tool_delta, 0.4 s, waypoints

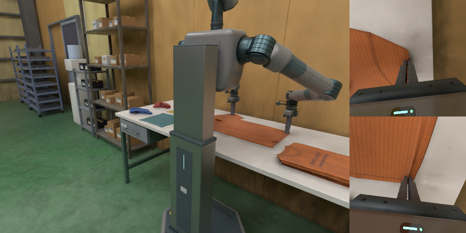R 796 542 1368, 0 100 1, 71 -1 70, 5. L 526 542 1811, 0 100 0, 71 -1 70, 4. Base. Camera 1356, 0 30 96, 100 1 0

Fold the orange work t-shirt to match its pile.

R500497500501500500499 L501497494499500500499 B500500500
